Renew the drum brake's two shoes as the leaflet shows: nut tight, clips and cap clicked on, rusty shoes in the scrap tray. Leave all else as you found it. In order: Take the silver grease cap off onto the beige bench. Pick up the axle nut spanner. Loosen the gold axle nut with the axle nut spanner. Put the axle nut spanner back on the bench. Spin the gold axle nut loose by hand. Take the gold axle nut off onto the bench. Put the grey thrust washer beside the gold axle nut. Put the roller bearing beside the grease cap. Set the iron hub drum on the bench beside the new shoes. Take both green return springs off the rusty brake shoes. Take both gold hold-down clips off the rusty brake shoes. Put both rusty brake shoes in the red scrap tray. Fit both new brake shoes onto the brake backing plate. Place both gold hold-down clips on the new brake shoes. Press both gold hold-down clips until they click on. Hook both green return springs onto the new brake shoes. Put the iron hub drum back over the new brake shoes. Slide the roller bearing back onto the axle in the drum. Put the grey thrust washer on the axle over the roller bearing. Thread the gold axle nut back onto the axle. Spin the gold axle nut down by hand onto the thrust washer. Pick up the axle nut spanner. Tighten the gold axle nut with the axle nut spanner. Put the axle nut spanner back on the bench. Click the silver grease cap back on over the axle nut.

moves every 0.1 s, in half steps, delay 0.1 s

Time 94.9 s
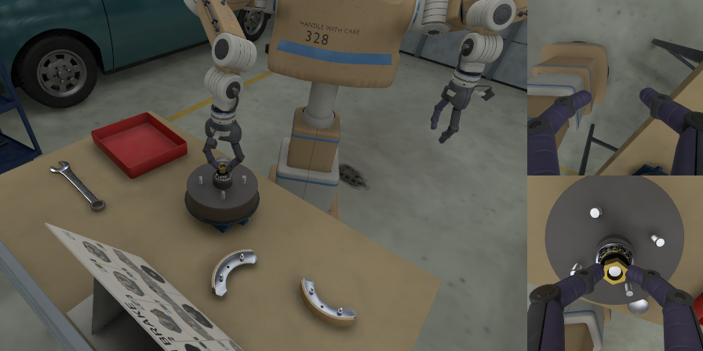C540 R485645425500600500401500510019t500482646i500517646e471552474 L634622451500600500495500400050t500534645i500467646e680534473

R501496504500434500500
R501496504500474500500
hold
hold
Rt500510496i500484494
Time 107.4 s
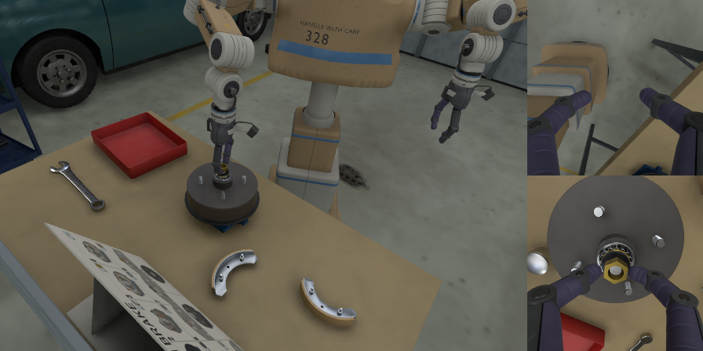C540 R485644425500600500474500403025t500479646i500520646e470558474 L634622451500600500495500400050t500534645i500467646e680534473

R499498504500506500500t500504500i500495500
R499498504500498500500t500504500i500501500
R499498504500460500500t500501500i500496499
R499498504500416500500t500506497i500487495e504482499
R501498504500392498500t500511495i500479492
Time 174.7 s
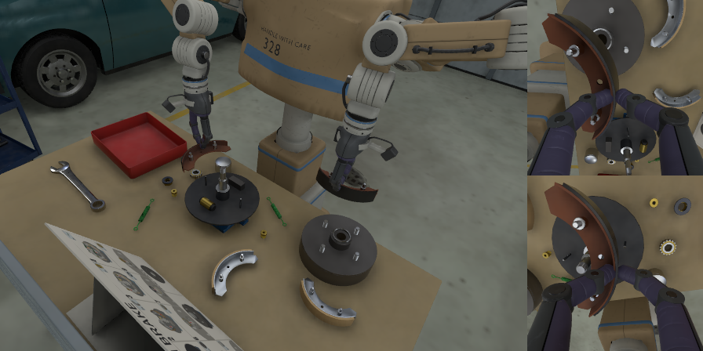C540 R470633433506599491443511581000t500493645i500509646e440542483 L553622389499600500445500417000t500508645i500492646e604536382

L500496503
L503496503500500500500
hold
hold
hold
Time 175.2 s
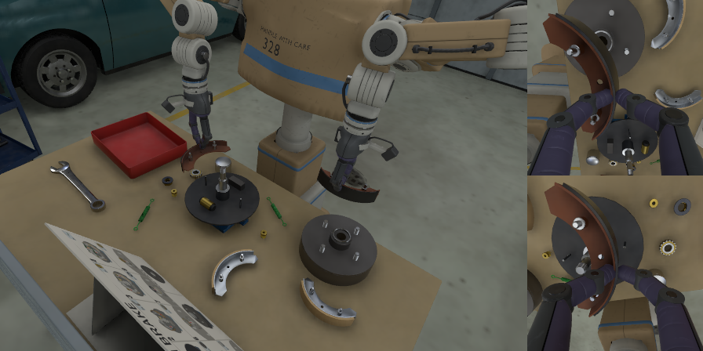C540 R470633433506599491443511581000t500493645i500509646e440542482 L553622389500600500444500417000t500508645i500492646e604535382

hold
B501498496
B503491486
B505480472
R494498508 B507470458
B509461445
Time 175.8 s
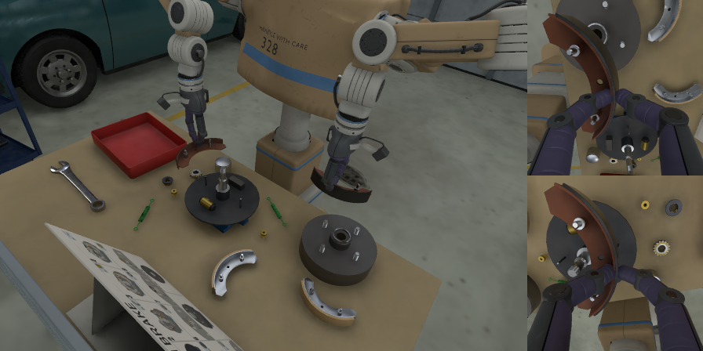C540 R462633439506599491447510584000t500493645i500509646e432542494 L543622390499600501440500420000t500508645i500492646e588535382

Lt500470481i500544463 B511454434
B511449426
B511447424
B512447424
B512448426
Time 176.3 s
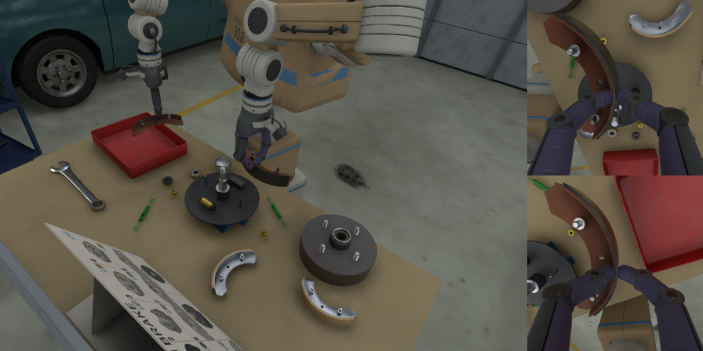C540 R428633473504599490469511595000t500493645i500509646e412542534 L494622406500600501422500437000t500508645i500492646e535535386

B510453434
B509460444
B508470456
B505480471
B502490486
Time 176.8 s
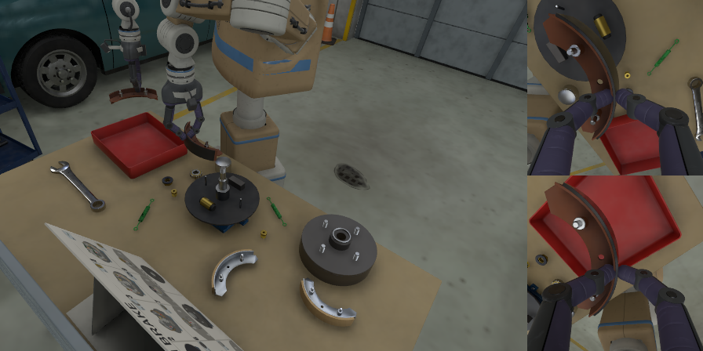C540 R407633507502599489489511599000t500493645i500509646e405542565 L458622428500600500411500454000t500508645i500492646e499535398

hold
hold
hold
hold
hold
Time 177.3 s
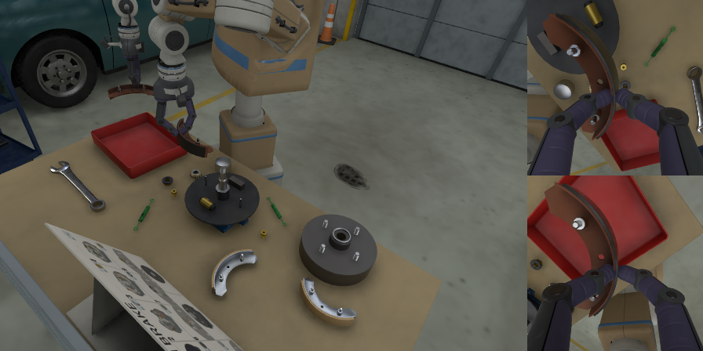C540 R406633509501599489491511599000t500493645i500509646e405542567 L457622429500600501410500455000t500508645i500492646e497535399

hold
hold
Li500545462
hold
hold
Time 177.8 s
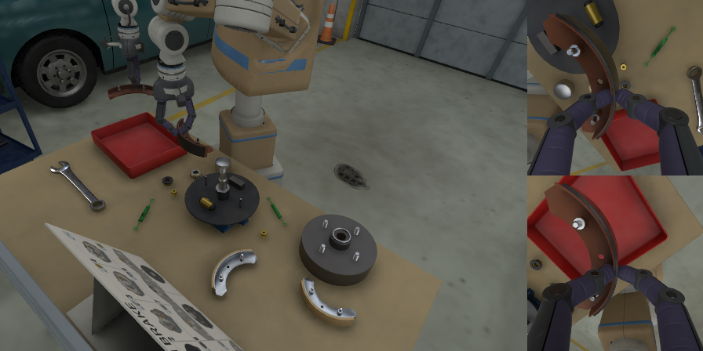C540 R406633509501599489491511599000t500493645i500509646e405542567 L456622429500600500411500455000t500508645i500492646e497535399

R501522503
R501548503
R499566502
R500566500
R501566503
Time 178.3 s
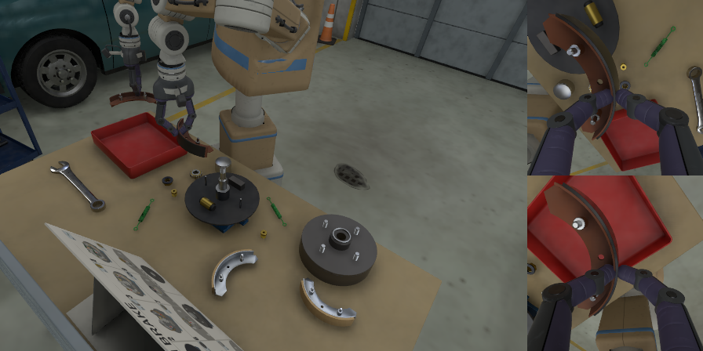C540 R406641509502599490491510599000t500493645i500509646e404547565 L456622429500600500411500455000t500508645i500492646e497535399

R501566503
R499564502
R500556500
R502532501
R501512503
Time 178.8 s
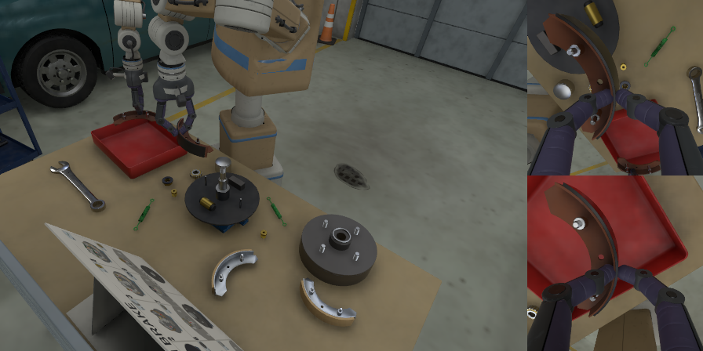C540 R406660508502599490491510599000t500493645i500509646e403561561 L456622429500600500411500455000t500508645i500492646e497535399

R501498503499498502500
hold
hold
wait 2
R500496504
Lt500471482i500545461
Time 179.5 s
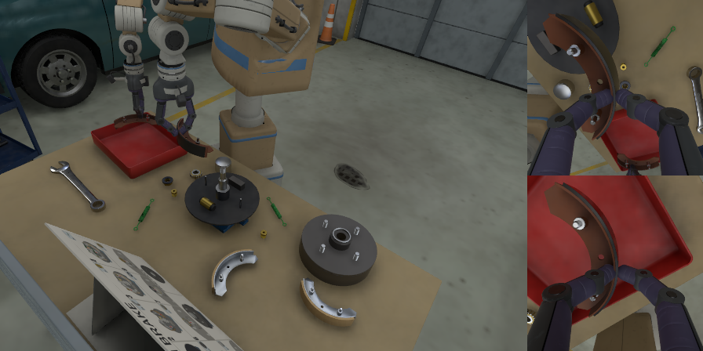C540 R405661508501599490490510599000t500493645i500509646e403561561 L456622429500600500411500455000t500508645i500492646e497535399

hold
R501496503
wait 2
R497520503
R494544504
R497558503
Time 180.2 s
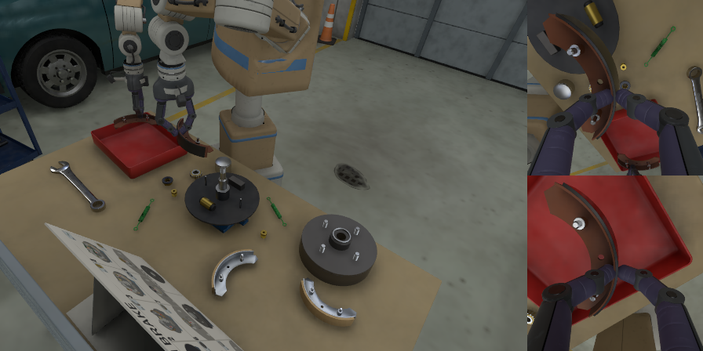C540 R405662508501599490490510599000t500493645i500509646e403562561 L456622429500600500411500455000t500508645i500492646e497535399

R499556502
R501544503
R500532504
R501512503
hold
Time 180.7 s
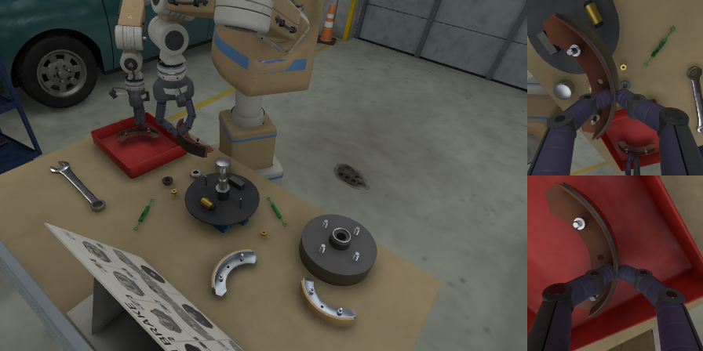C540 R404675508501599490490510599000t500493645i500509646e405572559 L456622429500600500411500455000t500508645i500492646e497535399

hold
hold
R501498503t500516492i500474486
R501496503t500499500i500499500
Rt500498500i500502500
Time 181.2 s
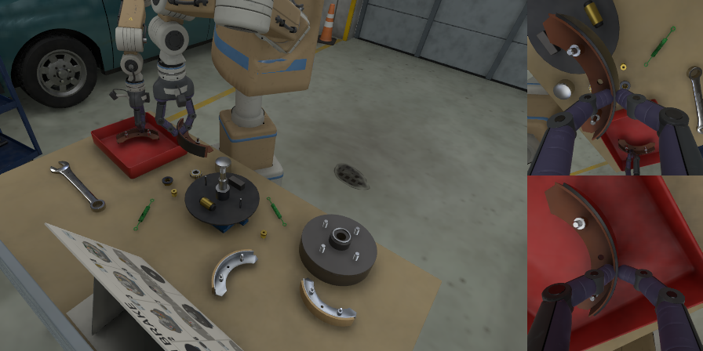C540 R404676508501599490490510599001t500492645i500510646e405572559 L456622429500600500411500455000t500508645i500492646e497535399

Rt500497500i500504500
Rt500495499i500505499
Rt500494500i500505500
Ri500503500 L500496504
R501468503t500498501 L482508525500484500500
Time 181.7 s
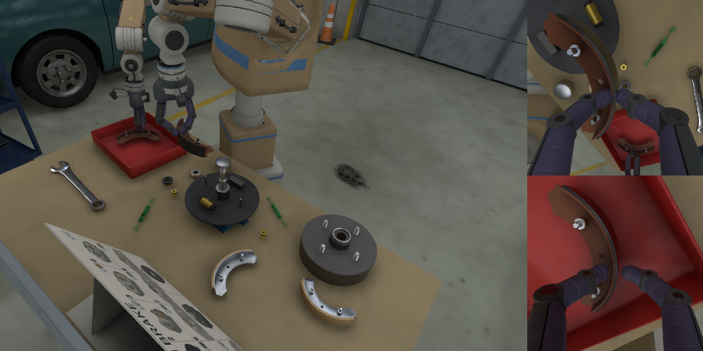C540 R404676508501599490490510599015t500484645i500516646e405572559 L456622429500600500411500455000t500508645i500492646e497535399

R502428505500502500500 L455526555503460499500
R499398519501510498500 L432540581504442500500
R496388543501522496500 L421546592506434500500
R495398573504542495500e480426569 L417548597506432500500
R495414601507562494500 L416550600507428498500t500471483i500545460
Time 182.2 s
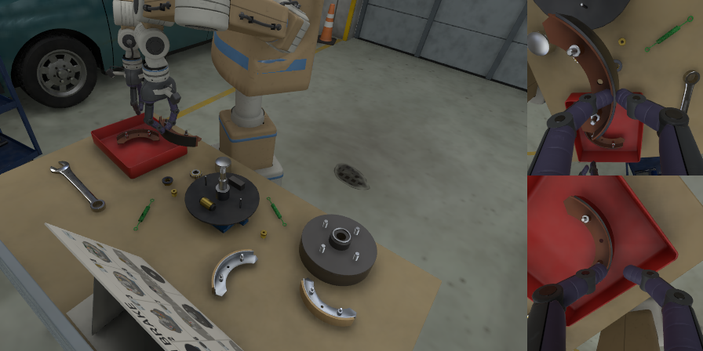C540 R404655513501599489500511599016t500484646i500516646e401560566 L442631445500600504436503423000t500508645i500492646e479539407

R495430618507572494500 L416550600507428498500e409546579
R493434624507574494500 L417552599507428498500e417552586
R493436624507574494500 L421556594505430498500e431556585
R494434626509578493500 L425564589506430496500
R495434624508576495500e523460607 L446574563504450500500
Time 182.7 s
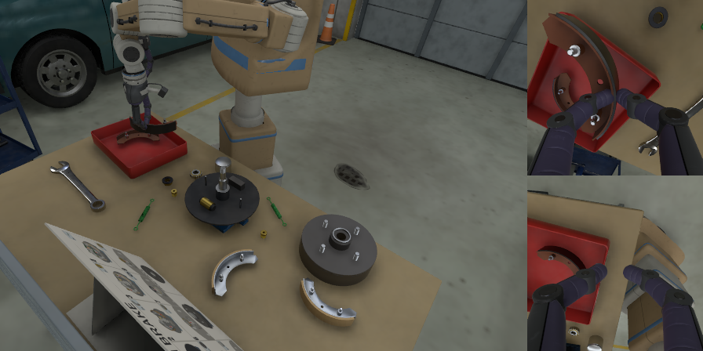C540 R401638543500600493559506581016t500484646i500516646e398547593 L421646470500600508493508401000t500508646i500492646e457551427

R493434622508576497500e535450604 L472582534504476501500
R495440612508570497500e542456591 L493562508
R497444602508566497500e547462583 L501530498
R500460573505546498500e537474555
R502482533505522498500e512490518
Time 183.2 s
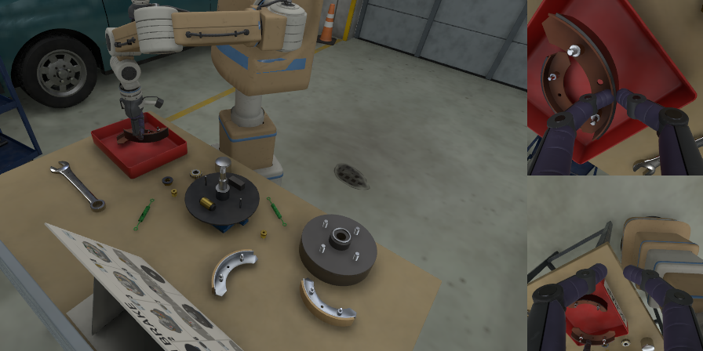C540 R399623572499600498595501532016t500484646i500516646e408536621 L414661477499599510510510401000t500508646i500492646e451564438

R502494507
R501498498503500499500
hold
hold
hold
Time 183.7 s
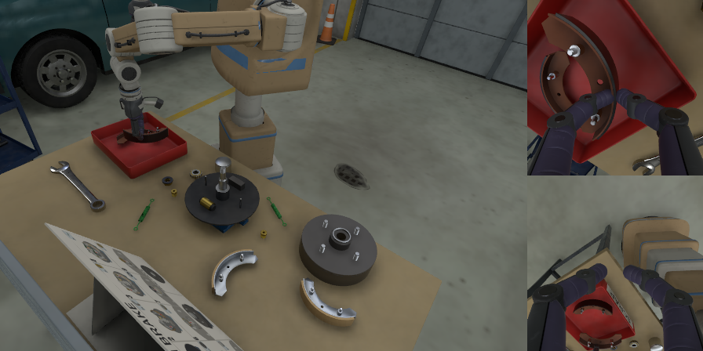C540 R399622574500600500596500528016t500484646i500516646e410535624 L414661477499599510510510401000t500508646i500492646e451564438

hold
R503496497
R504496495 L505498498
hold
hold
L503496499
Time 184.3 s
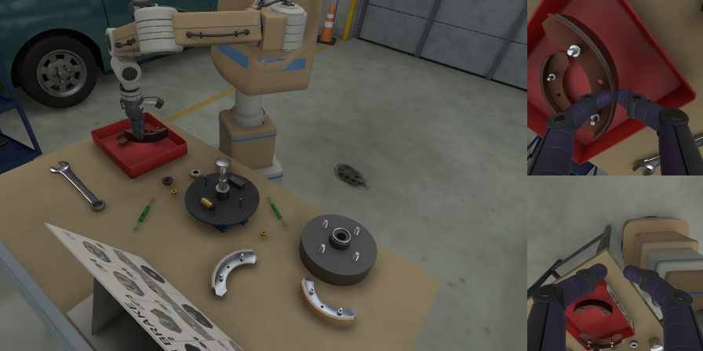C540 R399622574500600500596500528016t500484646i500516646e410534623 L415661477499599510510510401000t500508646i500492646e451564437

hold
L508500495
L525512480500498500500
L535530471
L526552478
L510562491
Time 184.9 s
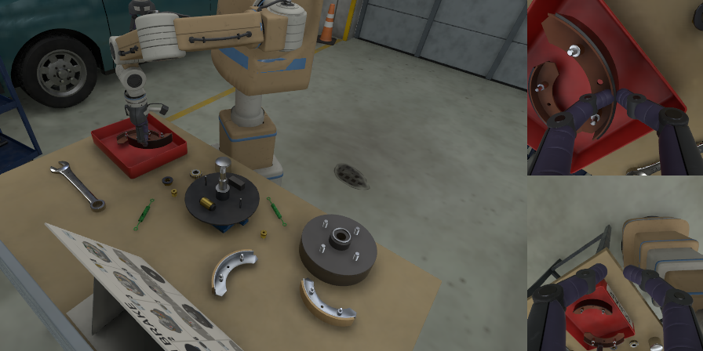C540 R399622574500600500596500528016t500484646i500516646e410534623 L419665473499599510511510401000t500508646i500492646e453566433

L502554501
L502536501
L503516499
hold
hold
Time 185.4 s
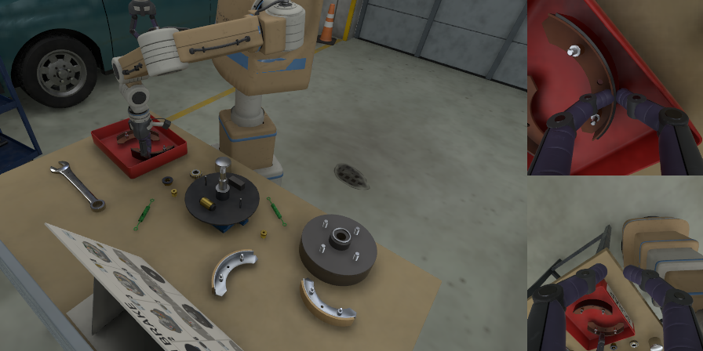C540 R399622574500600500596500528016t500484646i500516646e410535623 L419676472499599510511510401000t500508646i500492646e453575435

hold
Lt500480490i500533477
Lt500495498i500509496
Lt500501500i500499500
Lt500503500i500497500
Lt500506500i500494500
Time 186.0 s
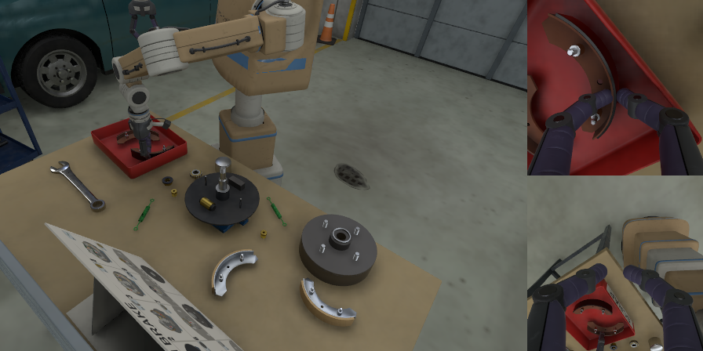C540 R399622574500600500596500528016t500484646i500516646e410534623 L419676472499599510511510401003t500510646i500490647e453575435

Lt500506499i500494499
L503496499t500502500i500498500
L503472499t500502500i500497500
L504432500
L514412475500508500500
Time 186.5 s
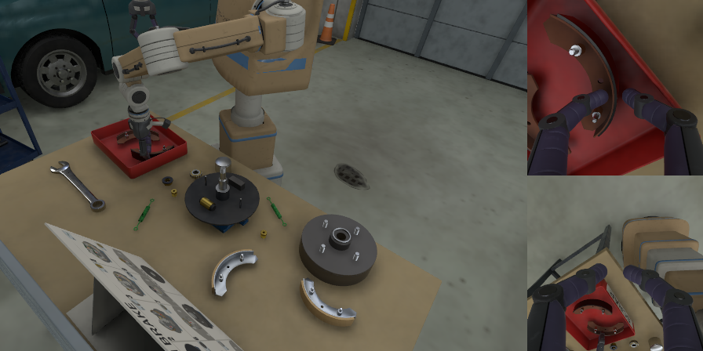C540 R399622574500600500596500528016t500484646i500516646e410535623 L419674472499599510511510401014t500516646i500485646e453574434

L531418437500522500500t500501500e528430440
L546436404498536499500
L554452388498542499500
L558460379498544499500
L557462381498544499500
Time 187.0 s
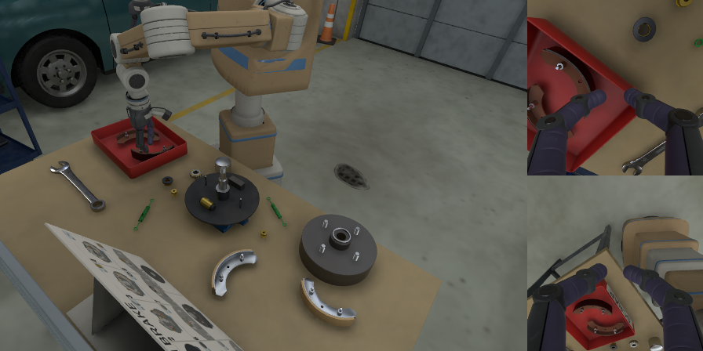C540 R399622574500600500596500528016t500484646i500516646e410535623 L427656455500600509489509401018t500517646i500483646e462558418

L558462379499546497500
L557462381499546497500
L558462379499546497500
L556462378498546499500
L555462380498546499500
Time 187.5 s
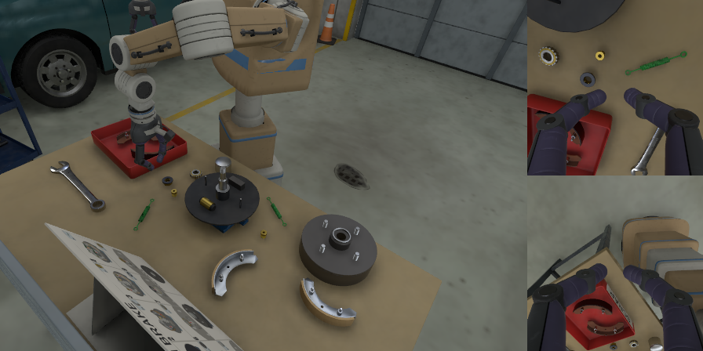C540 R399622574500600500596500528016t500484646i500516646e410535623 L441647425504600508451509413018t500518646i500483646e482550401

L557462381499546497500
L557462381499544497500
L554462382499544497500
L553462385499544497500
L547466396499540497500e517498496
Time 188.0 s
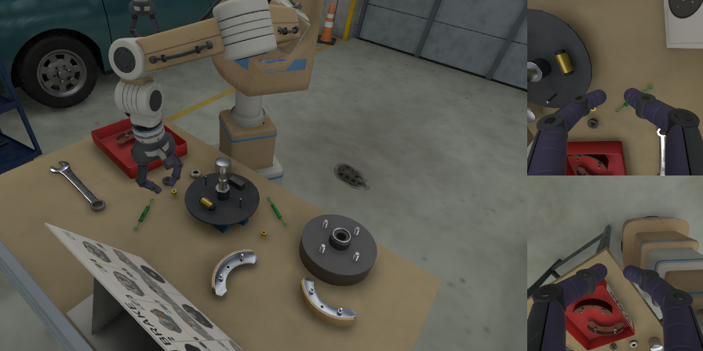C540 R400622573500600500596500528016t500484646i500516646e410535623 L456637391507600506419510442018t500518646i500483646e501545395

L536474424498530499500
L517486466498514499500
hold
hold
hold
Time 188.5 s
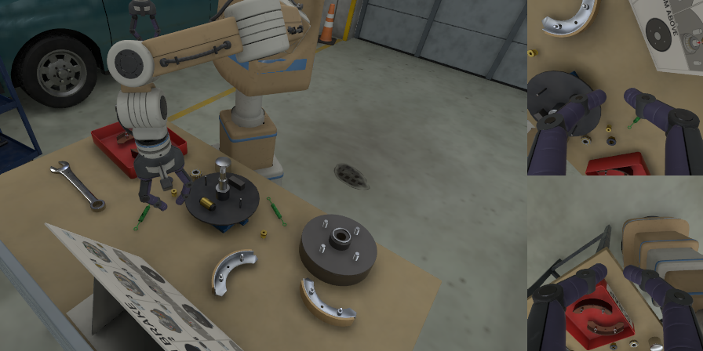C540 R399622573500600500596500528016t500484646i500516646e410535623 L462633377509599505411510456018t500518646i500483646e502545394

hold
hold
L500498504
L500498506
hold
hold
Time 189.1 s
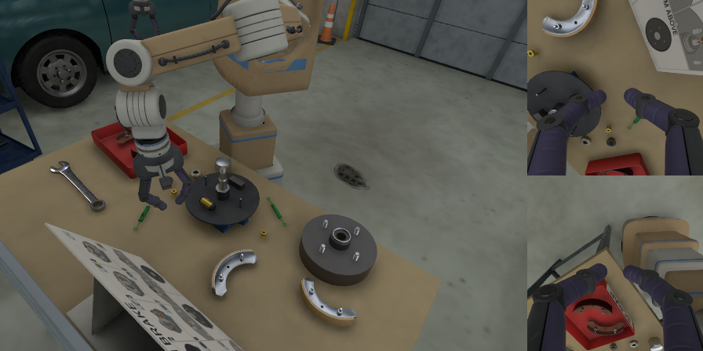C540 R399622573500600500596500528016t500484646i500516646e410535623 L462633378509599504411510456018t500518646i500483646e502545394

hold
B500501501
B497506505
B492515513
B486525522
B482534530
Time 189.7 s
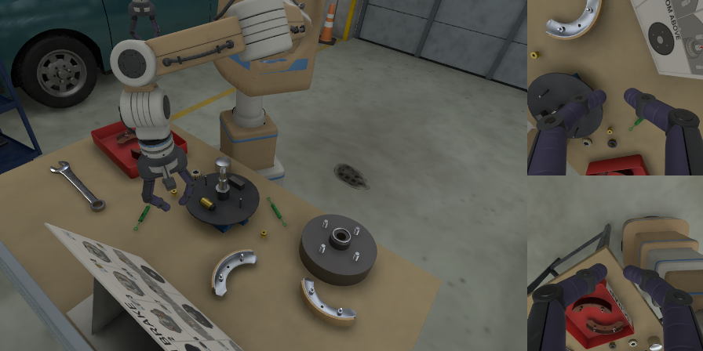C540 R400622570501600500596499529016t500484646i500516646e410535620 L466633376509599504412510454018t500518646i500483646e507545392

B478542537
B475546541
B473549543
B473548543
B475545541
